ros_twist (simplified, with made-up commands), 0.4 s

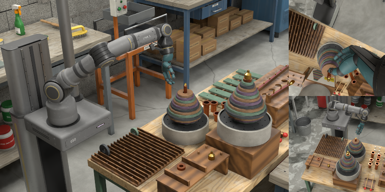R 386 367 250, 79 -34 -51, -46 22 -86, 30, tips 13 18 104, 18 61 105, 4 61 105. Base. Camera 1501 -948 1089, -62 63 -47, 73 68 -4

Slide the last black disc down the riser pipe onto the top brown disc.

twist: {linear: {x: -0.042, y: -0.224, z: -0.077}, angular: {x: 0.37, y: 0.54, z: -0.71}}
gripper: {position: 0.031}
thumb: {thumb_x: 0.000, thumb_y: 0.000, thumb_z: 0.000}
index: {index_x: 0.000, index_y: 0.000, index_z: 0.000}
middle: {middle_x: 0.000, middle_y: 0.000, middle_z: 0.000}
cmd_vel: {linear: {x: 0.000, y: 0.000}, angular: {z: 0.000}}
